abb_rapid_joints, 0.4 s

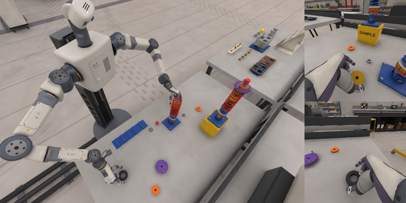R joints 68 76 -116 106 -11 -36 160, 504 -397 36, 41 41 -82, 71 -70 0, 48, tips 15 4 125, 15 90 126, 6 43 74, -10 40 66, -21 39 60. L joints 38 60 -70 103 12 -38 115, 571 259 52, 29 -50 -82, -87 -50 0, 48, tips 15 -4 124, 15 -90 126, 6 -44 74, -10 -40 66, -21 -39 59. Torso joints 678. Base. Camera 721 -455 987, -28 54 -80, 87 49 3
T_ROB_R: MoveAbsJ [67.6,75.7,-116.2,106.3,-10.6,-36.0,159.9], vmax, fine, tool0;
T_ROB_R: g_MoveTo 48.4;
T_ROB_R: Set_thumb [15.1,3.5,124.6];
T_ROB_R: Set_index [14.7,90.4,125.6];
T_ROB_R: Set_middle [6.4,43.4,73.7];
T_ROB_R: Set_ring [-10.2,40.4,66.2];
T_ROB_R: Set_little [-21.3,39.3,59.5];
T_ROB_L: MoveAbsJ [38.1,59.8,-69.7,103.2,12.3,-38.2,115.4], vmax, fine, tool0;
T_ROB_L: g_MoveTo 48.3;
T_ROB_L: Set_thumb [15.0,-3.6,124.4];
T_ROB_L: Set_index [15.0,-90.0,125.6];
T_ROB_L: Set_middle [6.5,-43.8,73.8];
T_ROB_L: Set_ring [-10.0,-40.3,65.9];
T_ROB_L: Set_little [-21.4,-39.2,59.2];
Set_torso [678.1];
Set_base [0.0,0.0,0.0];

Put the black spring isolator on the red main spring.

T_ROB_R: MoveAbsJ [61.6,73.5,-112.5,103.2,-14.3,-36.0,163.3], vmax, fine, tool0;
T_ROB_R: g_MoveTo 48.9;
T_ROB_R: Set_thumb [15.2,2.8,124.6];
T_ROB_R: Set_index [14.7,90.6,125.6];
T_ROB_R: Set_middle [6.4,43.3,73.7];
T_ROB_R: Set_ring [-10.3,40.3,66.2];
T_ROB_R: Set_little [-21.1,39.6,59.4];
T_ROB_L: MoveAbsJ [37.9,59.7,-69.7,103.0,12.1,-38.1,115.5], vmax, fine, tool0;
T_ROB_L: g_MoveTo 48.8;
T_ROB_L: Set_thumb [15.3,-3.0,124.4];
T_ROB_L: Set_index [15.0,-90.6,125.5];
T_ROB_L: Set_middle [6.5,-43.9,73.4];
T_ROB_L: Set_ring [-10.1,-40.6,65.6];
T_ROB_L: Set_little [-21.2,-39.7,58.9];
Set_torso [679.4];
